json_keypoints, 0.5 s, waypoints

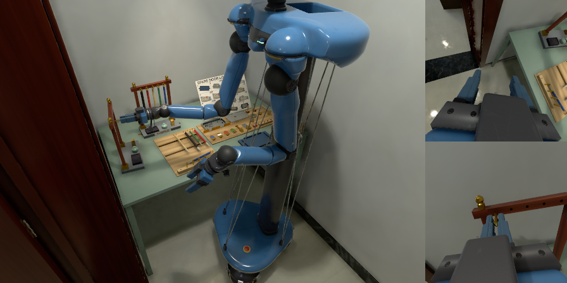R 701 -252 1125, 99 13 -1, 13 -99 -1, 11. L 420 222 1064, 62 -23 -75, -23 -97 11, 62. Base. Camera 490 962 1851, -17 -77 -61, -97 23 -1
{"right": {"points": [581.8, -268.0, 1126.3, 698.7, -236.5, 1124.8, 702.8, -267.6, 1124.6]}, "left": {"points": [345.4, 249.5, 1153.2, 410.9, 182.0, 1068.2, 429.5, 261.1, 1059.0]}, "base": [0.0, 0.0, 0.000]}

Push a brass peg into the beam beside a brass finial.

{"right": {"points": [601.3, -265.0, 1131.8, 718.1, -234.3, 1125.9, 722.1, -263.8, 1125.9]}, "left": {"points": [345.7, 249.5, 1153.0, 411.2, 182.2, 1068.0, 429.7, 260.9, 1058.9]}, "base": [0.0, 0.1, 0.000]}
